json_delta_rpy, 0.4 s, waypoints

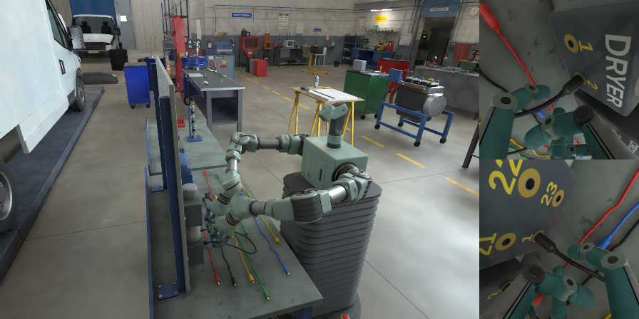R 632 -16 121, 50 0 -86, -86 -1 -50, 31, tips 0 29 103, 18 10 147, -18 10 147. L 633 96 134, 50 -30 -81, 87 18 47, 31, tips 0 -28 102, 18 -11 147, -19 -11 146. Base. Camera 821 1081 973, -27 -87 -42, -96 29 1

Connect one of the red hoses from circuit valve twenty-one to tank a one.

{"right": {"position": {"x": -30.8, "y": 0.5, "z": 32.5}, "thumb": {"thumb_x": 0.0, "thumb_y": -0.1, "thumb_z": 0.1}, "index": {"index_x": 0.1, "index_y": -0.1, "index_z": 0.0}, "middle": {"middle_x": -1.3, "middle_y": 0.3, "middle_z": 0.1}}, "left": {"position": {"x": -31.5, "y": 10.8, "z": 31.2}, "rotation": {"roll": -0.2, "pitch": 0.1, "yaw": -0.3}, "thumb": {"thumb_x": 0.0, "thumb_y": -0.1, "thumb_z": -0.1}, "index": {"index_x": -0.2, "index_y": 0.0, "index_z": 0.0}, "middle": {"middle_x": -0.1, "middle_y": 0.6, "middle_z": -0.1}}, "base": {"forward": 0.2, "left": 0.2, "turn_left": 0.0}}
